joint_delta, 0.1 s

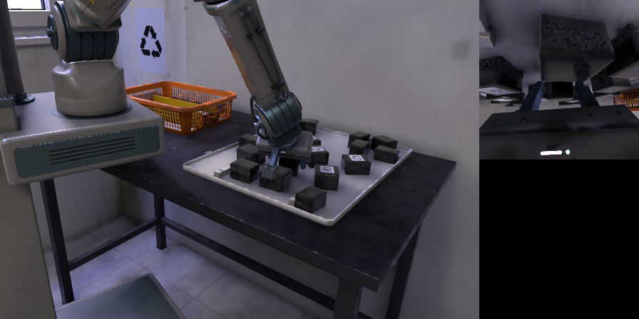R joints 89 59 39 120 35 21 -135, 418 -253 38, 57 42 -70, -60 80 -1, 56. Torso joints 522. Base. Camera -158 -853 379, 54 75 -38, 82 -58 3

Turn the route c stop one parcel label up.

R349395401516483461618500 B500500500
